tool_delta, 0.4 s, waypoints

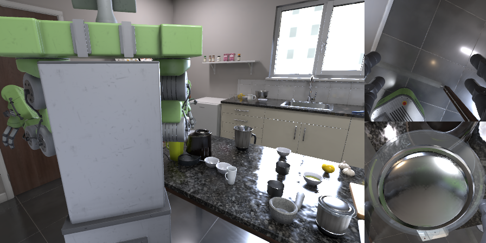R 11 336 1198, 3 94 34, 40 30 -86, 126, tips 19 -78 144, 18 79 143, -18 79 143, -18 -79 144. L -840 347 927, -24 95 18, 28 -11 95, 112, tips 18 64 147, 18 -64 147, -18 -64 147, -18 64 146. Base. Camera 628, 0 27 96, 100 1 0

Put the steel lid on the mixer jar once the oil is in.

R495495500499500501500t499531507i500459508m500459508r500542508 L505500507500499500501t500500500i500500499m500500499r500500499 B567571384
